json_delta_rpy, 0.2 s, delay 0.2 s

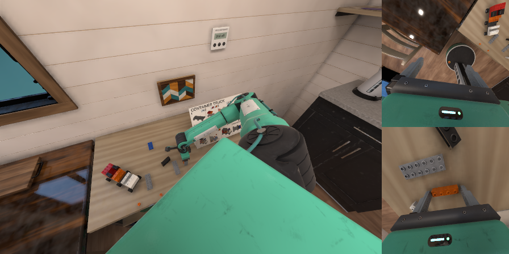R 422 -315 17, 0 -1 -100, 90 -44 1, 76. L 391 373 500, 0 0 -100, 0 -100 0, 110. Base. Head -46 49. Camera 108 -56 797, 46 -47 -75, -72 -70 0

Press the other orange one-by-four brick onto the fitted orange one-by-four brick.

{"right": {"position": {"x": 1.4, "y": 2.8, "z": 7.8}, "rotation": {"roll": 0.0, "pitch": 0.1, "yaw": -0.2}, "grip": 0.45}}
